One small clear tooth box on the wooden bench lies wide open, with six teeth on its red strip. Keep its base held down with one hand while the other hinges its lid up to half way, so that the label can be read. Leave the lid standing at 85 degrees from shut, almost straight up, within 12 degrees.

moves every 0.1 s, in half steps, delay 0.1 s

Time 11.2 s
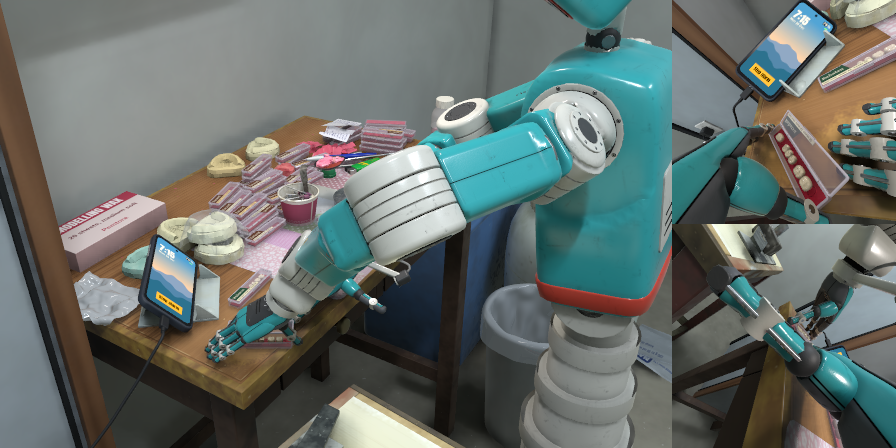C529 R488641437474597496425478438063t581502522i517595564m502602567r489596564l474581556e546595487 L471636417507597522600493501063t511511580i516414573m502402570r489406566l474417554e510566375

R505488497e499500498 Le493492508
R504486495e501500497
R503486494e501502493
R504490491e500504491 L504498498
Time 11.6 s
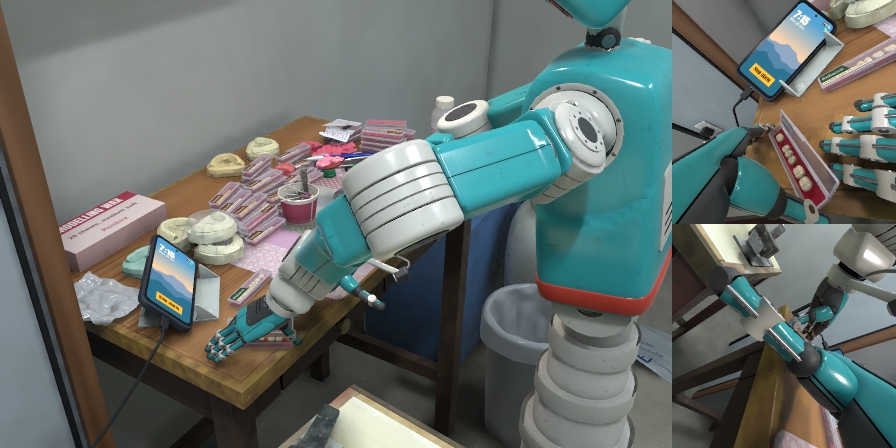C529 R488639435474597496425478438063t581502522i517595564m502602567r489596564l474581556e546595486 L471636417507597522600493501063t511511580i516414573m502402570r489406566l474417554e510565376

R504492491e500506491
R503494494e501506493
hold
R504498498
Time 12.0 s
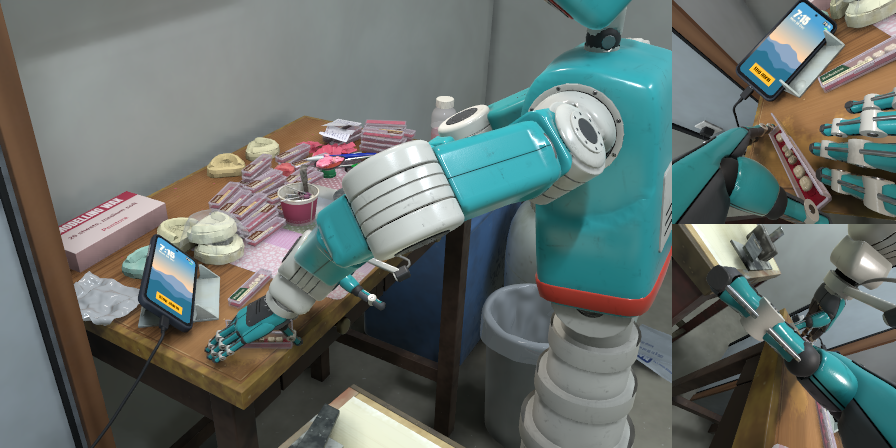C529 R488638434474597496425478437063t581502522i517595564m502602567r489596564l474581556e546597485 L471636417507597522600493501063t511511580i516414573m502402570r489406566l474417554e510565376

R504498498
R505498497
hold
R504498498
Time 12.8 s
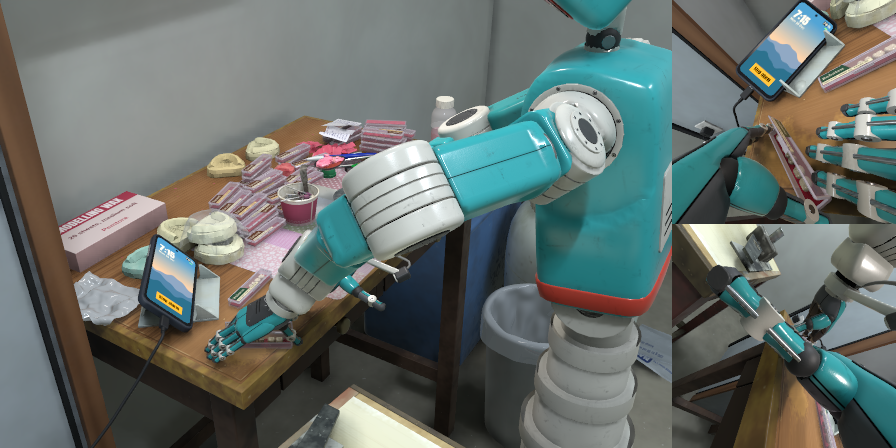C529 R488638433474597496425478437063t581502522i517595564m502602567r489596564l474581556e546597484 L471636417507597522600493501063t511511580i516414573m502402570r489406566l474417554e510565376

hold
R514498509
R523496517
R533492523 L503498501497492499500
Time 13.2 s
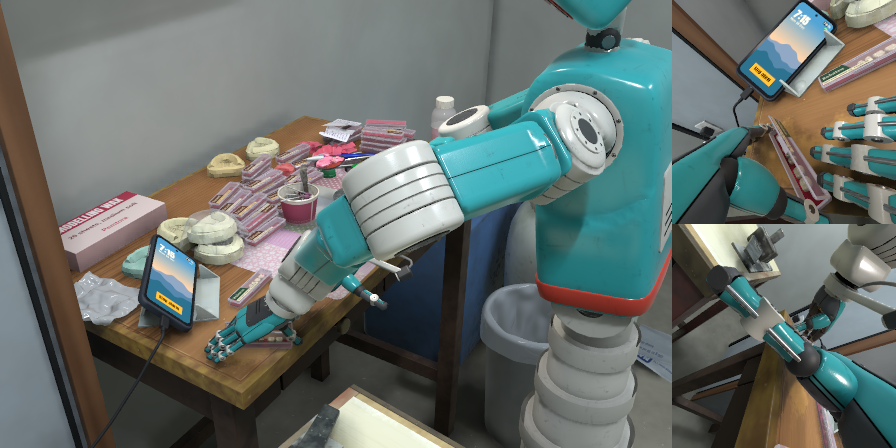C529 R489638434474597496425478438063t581502522i517595564m502602567r489596564l474581556e546597485 L471636417507597523600493501063t511511580i516414573m502402570r489406566l474417554e510565376

R538488525 L502498504497482499500
R543482525 L500498504500474500500
R546478523 L497498504501468502500
R548472517 L497498504500462500500
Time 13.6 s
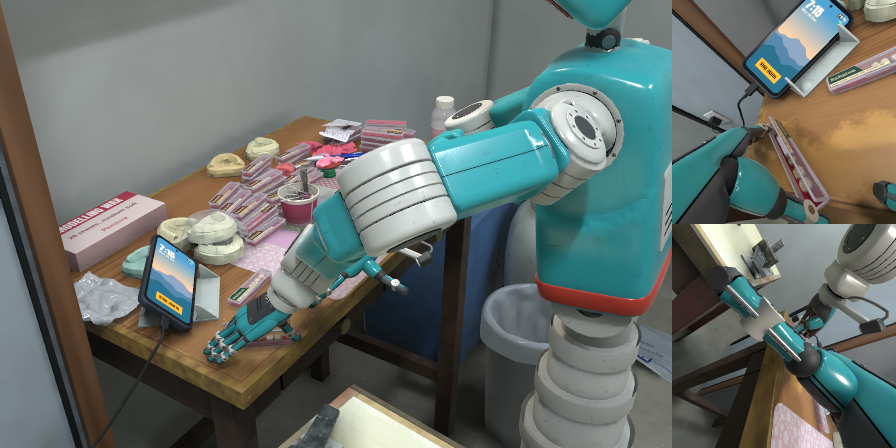C529 R497635439474597496425478437063t581502522i517595564m502602567r489596564l474581556e550598494 L470636418504597523599492515063t510511580i516414573m502402570r489406566l474417554e509565377

R546468514 L497498506500458500500
R540470511 L495498507500456500500
R531474506 L495498507500456500500
R518484504 L495498507500456500500
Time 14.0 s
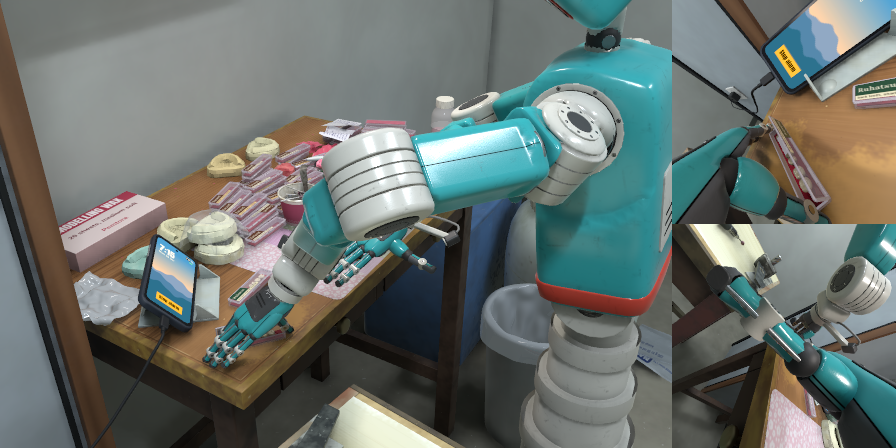C529 R505629442474597496425477438063t581502522i517595564m502602567r489596564l474581556e553597501 L469636419497597523590492544063t510511580i516414573m502402570r489406566l474417554e505565383

L495500507500458500500
L497500506500460500500
L497498506498464501500
L497498506498470501500
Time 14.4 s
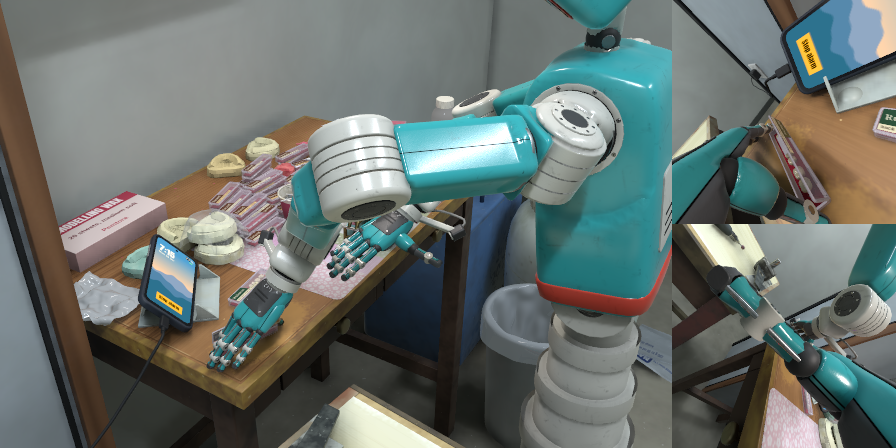C529 R506628442474597496425478437063t581502522i517595564m502602567r489596564l474581556e554597502 L467636420491597521573492568063t510511580i516414573m502402570r489406566l474417554e501564390

L497498504500476500500
hold
hold
hold
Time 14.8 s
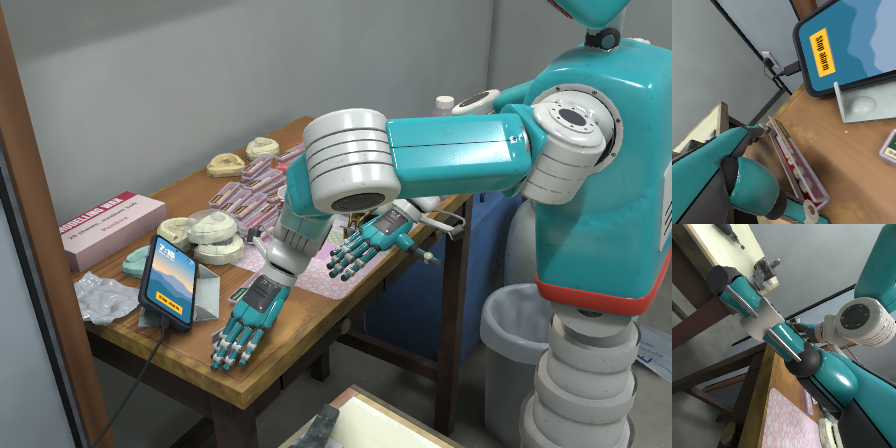C529 R506628442474597496425478437063t581502522i517595564m502602567r489596564l474581556e554597502 L466636421488597519563492578063t510511580i516414573m502402570r489406566l474417554e500564394

Lt499507497i501498499
Lt499509496
hold
L503498501
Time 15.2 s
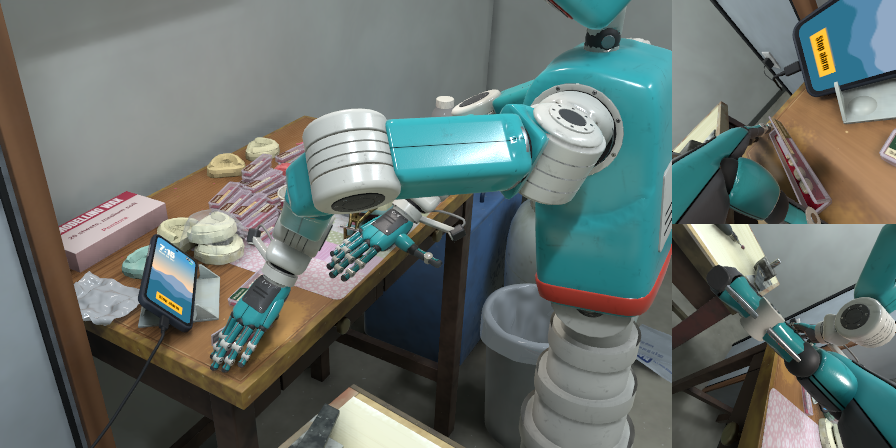C529 R506628442474597496425478437063t581502522i517595564m502602567r489596564l474581556e554597502 L466636421488597519563493577063t510515579i516414573m502402570r489406566l474417554e500564394

hold
hold
Lt500504497i500498498
Lt499504497
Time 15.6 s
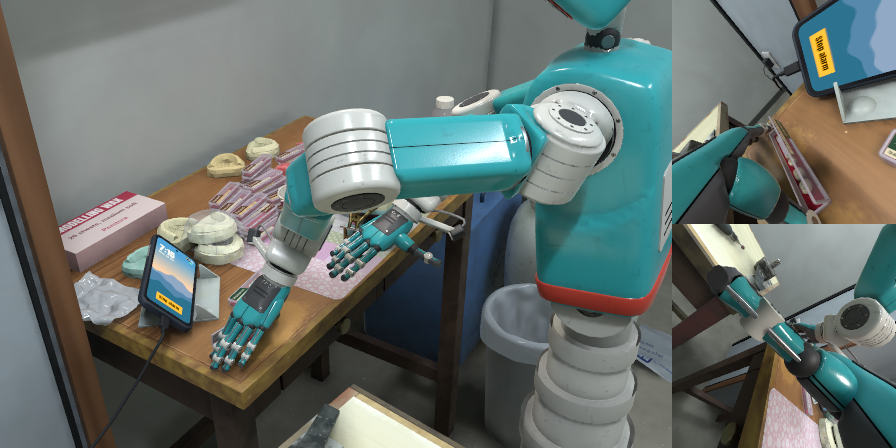C529 R506628442474597496425478437063t581502522i517595564m502602567r489596564l474581556e554597502 L466636421488597519563492577063t509517577i517414573m502402570r489406566l474417554e500564394

Lt498503498
Lt498500500
hold
hold
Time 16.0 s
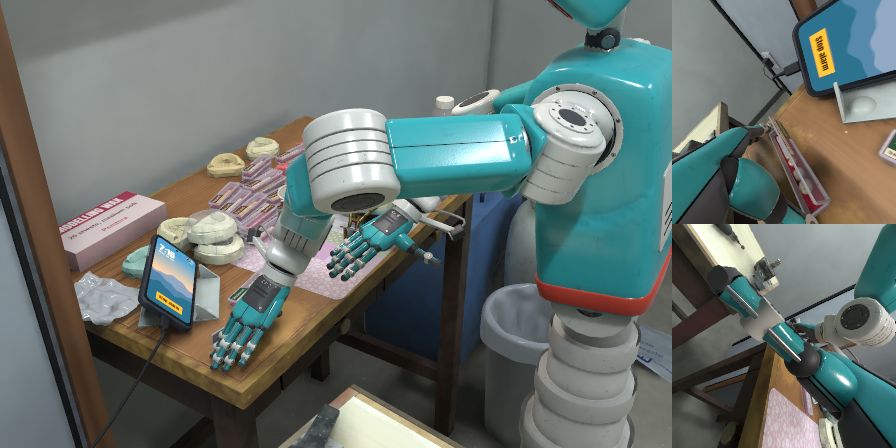C529 R506628442474597496425478437063t581502522i517595564m502602567r489596564l474581556e554597502 L466636421488597519563492577063t508520576i516414573m502402570r489406566l474417554e500564394

L504488498501498502500i501494494l501502502
L506474494
L510454490501498502500t499501499
L515438490
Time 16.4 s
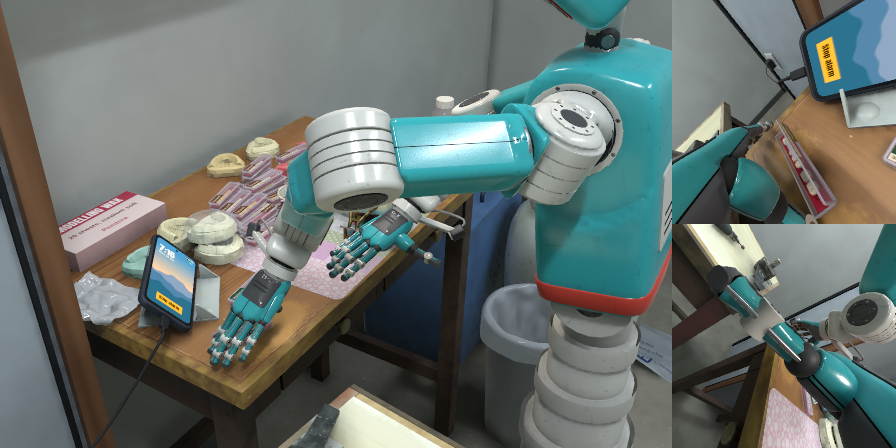C529 R506628442474597496425478437063t581502522i517595564m502602567r489596564l474581556e554597502 L466632420487597520562493578063t507519576i517410570m502402570r489406566l475419556e501563392

L524432494t499500500
L532436501
L531450504
L525468505
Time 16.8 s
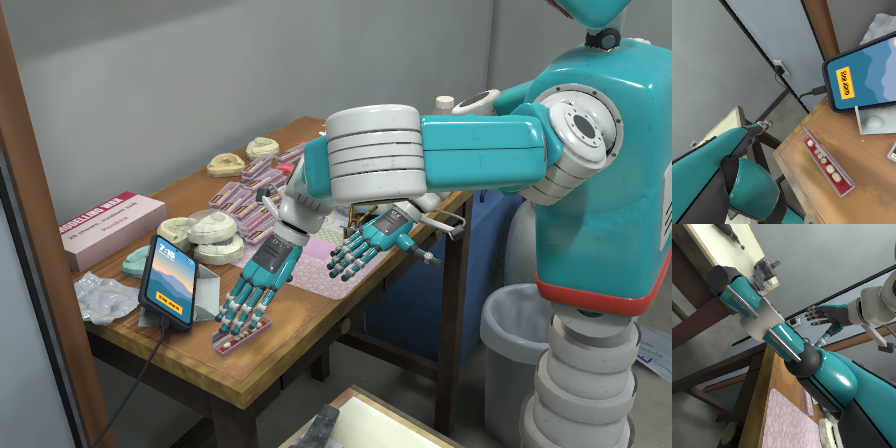C529 R506628442474597496425478437063t581502522i517595564m502602567r489596564l474581556e554597502 L471619419486597520562493578063t506519576i517409569m502402570r489406566l475419556e505559385

L517484502
Li500498498
hold
hold
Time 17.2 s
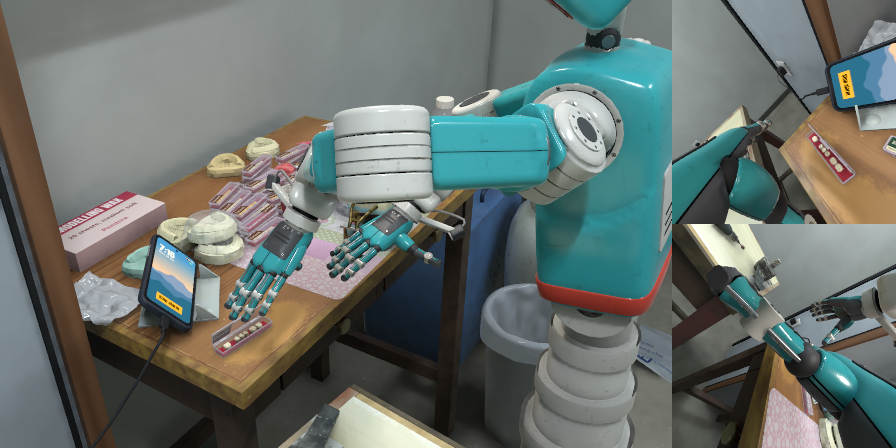C529 R506628442474597496425478437063t581502522i517595564m502602567r489596564l474581556e554597502 L473616420487597520562493578063t506518576i517408568m502402570r489406566l475419556e506558383

hold
L503498501
hold
L501498502
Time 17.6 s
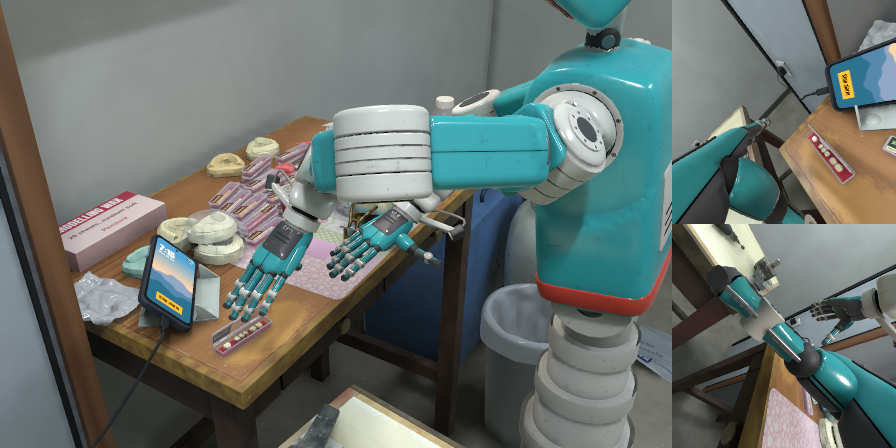C529 R506628442474597496425478437063t581502522i517595564m502602567r489596564l474581556e554597502 L473616420487597520562493578063t506518576i517407567m502402570r489406566l475419556e506558383

hold
hold
hold
hold
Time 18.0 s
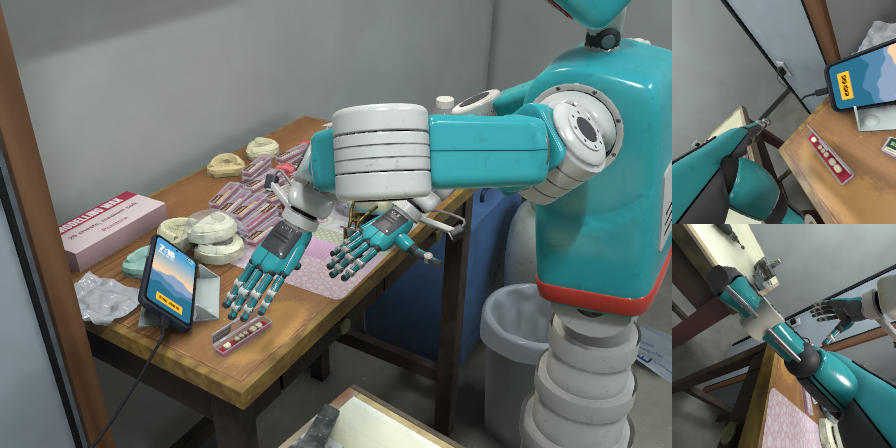C529 R506628442474597496425478437063t581502522i517595564m502602567r489596564l474581556e554597502 L473616420487597520562493578063t506518576i517407567m502402570r489406566l475419556e506558383

hold
hold
hold
hold
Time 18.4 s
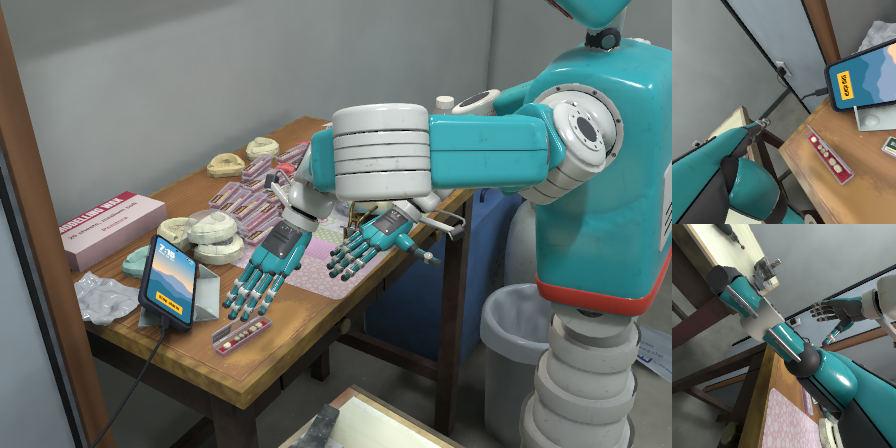C529 R506628442474597496425478437063t581502522i517595564m502602567r489596564l474581556e554597502 L473616420487597520562493578063t506519576i517407567m502402570r489406566l475419556e506558383

hold
hold
hold
hold
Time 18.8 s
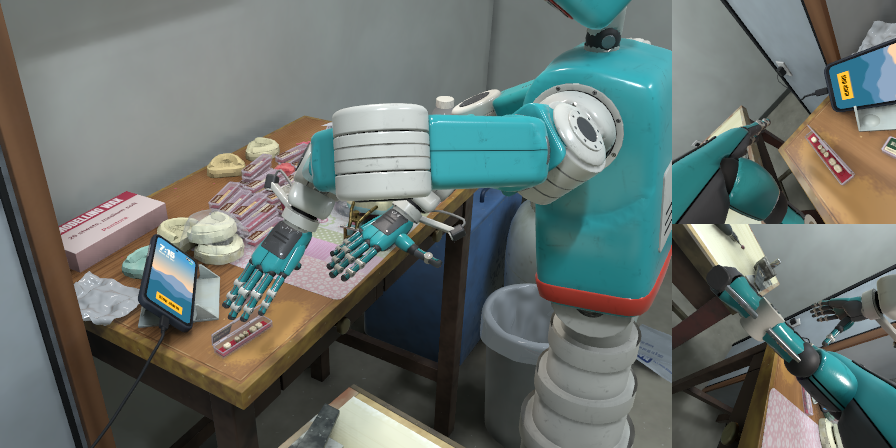C529 R506628442474597496425478437063t581502522i517595564m502602567r489596564l474581556e554597502 L473616420487597520562493578063t506519576i517407567m502402570r489406566l475419556e506558383

hold
hold
hold
hold
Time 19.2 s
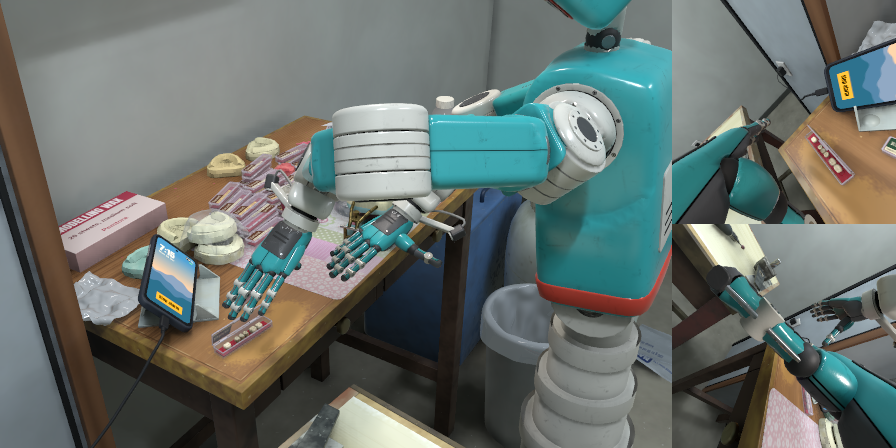C529 R506628442474597496425478437063t581502522i517595564m502602567r489596564l474581556e554597502 L473616420487597520562493578063t506519576i517407567m502402570r489406566l475419556e506558383

done
